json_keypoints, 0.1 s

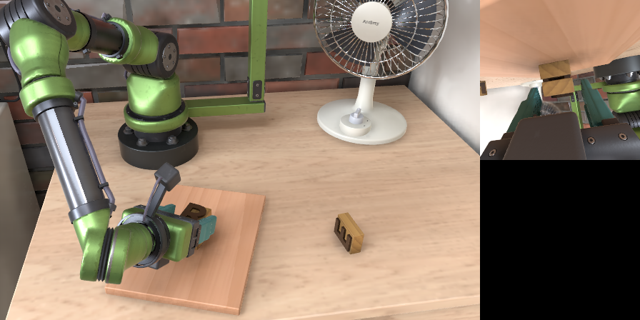R 316 48 61, -76 44 -48, -50 -86 0, 62. Camera 866 42 538, -82 13 -56, 15 99 1
{"arm": {"points": [406.7, -4.8, 118.2, 336.2, 83.4, 60.6, 295.1, 12.8, 60.8]}}

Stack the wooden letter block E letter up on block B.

{"arm": {"points": [408.5, -6.1, 124.3, 338.0, 82.1, 66.6, 296.9, 11.5, 66.8]}}
